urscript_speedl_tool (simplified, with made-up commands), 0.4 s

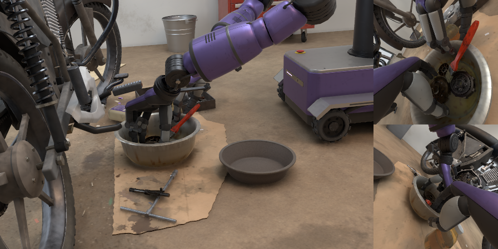R -60 591 1573, -32 93 -18, -58 -34 -74, 34, tips 26 51 218, 36 110 220, 7 111 219, -22 112 213, -48 114 191. L -172 639 1417, -17 98 -13, 62 1 -79, 135, tips 26 -2 218, 42 -162 219, 11 -163 219, -17 -70 116, -37 -69 104. Camera 701, -2 37 93, 100 6 0

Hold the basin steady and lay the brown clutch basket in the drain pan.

right: speedl(in_tool([0.000, 0.002, 0.000, 0.00, 0.01, 0.00]), a=5)
right: rq_move(226)
right: set_thumb([0.000, 0.014, 0.000])
right: set_index([0.000, -0.018, 0.000])
right: set_middle([0.000, -0.014, 0.000])
right: set_ring([0.000, 0.000, 0.000])
right: set_little([0.000, -0.015, 0.000])
left: speedl(in_tool([0.001, 0.000, 0.038, -0.02, 0.03, 0.02]), a=5)
left: rq_move(87)
left: set_thumb([0.000, -0.028, 0.000])
left: set_index([0.000, 0.035, 0.000])
left: set_middle([0.000, 0.030, 0.000])
left: set_ring([0.000, 0.000, 0.000])
left: set_little([0.000, 0.000, 0.000])
